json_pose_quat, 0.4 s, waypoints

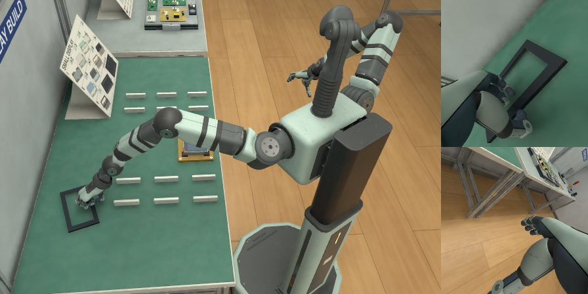R 418 -323 885, -1 0 -100, 100 -2 -1, 81, tips 13 -28 93, 18 106 93, 3 107 94, -10 107 91. L 414 677 804, 0 1 -100, -21 -98 -1, 17, tips 13 -19 90, 14 -60 91, 5 -37 62, -8 -34 55. Base. Camera -524 852 2004, 54 -43 -72, -59 -81 4
{"right": {"position": [0.418, -0.323, 0.885], "rotation": [0.005, -0.713, -0.701, 0.005], "gripper": 0.081, "thumb": [0.013, -0.028, 0.093], "index": [0.018, 0.106, 0.093], "middle": [0.003, 0.107, 0.094], "ring": [-0.010, 0.107, 0.091]}, "left": {"position": [0.414, 0.677, 0.804], "rotation": [0.006, -0.994, 0.106, 0.002], "gripper": 0.017, "thumb": [0.013, -0.019, 0.090], "index": [0.014, -0.060, 0.091], "middle": [0.005, -0.037, 0.062], "ring": [-0.008, -0.034, 0.055]}, "base": [0.000, 0.000, 0.000]}

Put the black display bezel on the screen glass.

{"right": {"rotation": [0.006, -0.713, -0.701, 0.004], "index": [0.017, 0.107, 0.093]}, "left": {"position": [0.414, 0.677, 0.797], "rotation": [0.006, -0.994, 0.106, 0.001], "thumb": [0.014, -0.020, 0.090], "index": [0.014, -0.059, 0.091], "ring": [-0.008, -0.033, 0.055]}}
